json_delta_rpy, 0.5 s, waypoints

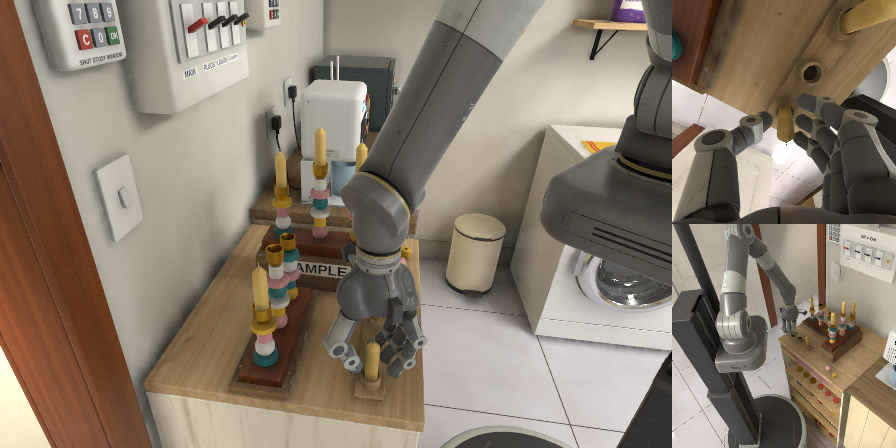R 269 366 67, -1 -1 -100, -35 -94 1, 31, tips 0 -28 176, 30 26 178, 0 27 178, -30 25 178. Base. Camera -44 728 564, 65 -59 -48, -66 -75 2

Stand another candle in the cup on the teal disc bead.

{"arm": {"position": {"x": -0.3, "y": 0.0, "z": -6.4}, "rotation": {"roll": 0.2, "pitch": 0.0, "yaw": 0.0}, "grip": 0.21, "thumb": {"thumb_x": 0.0, "thumb_y": 0.4, "thumb_z": -0.1}, "index": {"index_x": 0.0, "index_y": -0.7, "index_z": -0.1}, "middle": {"middle_x": 0.0, "middle_y": 0.1, "middle_z": -0.1}, "ring": {"ring_x": 0.0, "ring_y": -0.2, "ring_z": -0.2}}, "base": {"forward": 0.0, "left": 0.1, "turn_left": 0.0}}
